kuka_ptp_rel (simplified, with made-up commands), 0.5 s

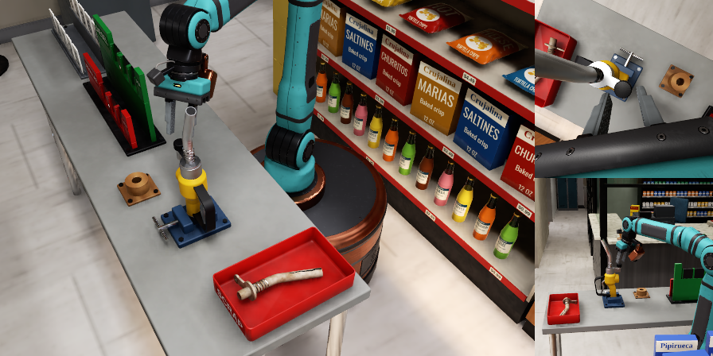R joints -47 -13 103 4 70 169, 414 403 1059, 18 29 -94, 85 -53 0, 37. Camera 415 1374 1789, -14 -72 -68, -98 20 -1

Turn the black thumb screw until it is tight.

PTP_REL {A1 3.59, A2 -1.52, A3 -8.12, A4 1.17, A5 9.97, A6 -2.93}
GRIP(106.4)
